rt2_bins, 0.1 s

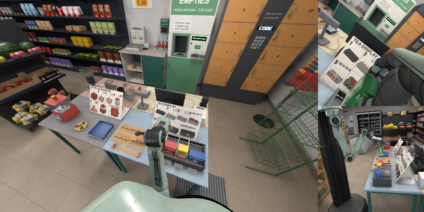R 353 374 299, 22 13 -97, 82 52 25, 45, tips 20 23 148, 31 86 150, 9 87 149, -13 51 67. Base. Head 51 43. Camera 81 66 896, 46 57 -68, 78 -63 0

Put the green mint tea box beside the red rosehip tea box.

0 127 128 118 128 128 128 189 128 128 128 128 128 128 128 128 128 128 128 128 128 128 128 128 128
